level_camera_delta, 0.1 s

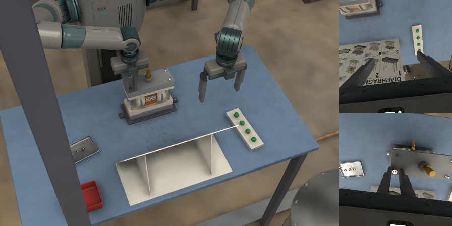R -102 1338 1100, -1 100 0, 95 0 32, 22. L 219 1230 995, 0 100 0, 92 0 39, 128. Base. Camera 2420, 3 81 59, 100 -3 0

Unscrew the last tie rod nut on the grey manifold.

R500499500499572500500 L500499500500500500500 B500500500
